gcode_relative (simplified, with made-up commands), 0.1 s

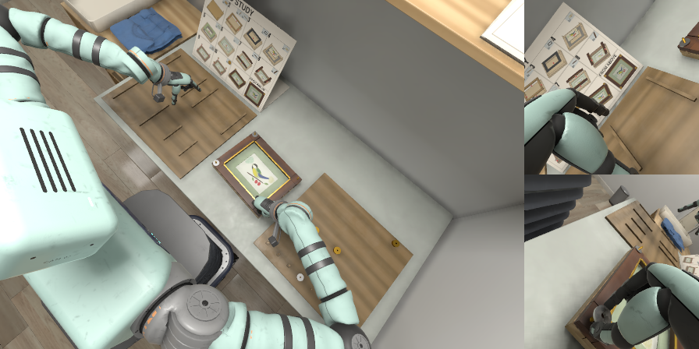R 355 -154 65, 0 0 -100, 2 100 0, 10, tips 13 23 104, 13 54 105, 5 37 55. L 449 288 160, 0 0 -100, -98 18 0, 60, tips 13 10 103, 13 -89 104, 5 -36 62. Base. Camera 183 -228 871, 31 18 -93, 68 -73 8

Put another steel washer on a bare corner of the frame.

T1 G91 G1 X0.0 Y0.0 Z0.0 A0.0 B0.0 C0.0 S0.0
T1 M100 (thumb) -0.1 1.0 -1.1
T2 G91 G1 X0.0 Y0.0 Z0.0 A0.0 B0.0 C0.0 S60.5
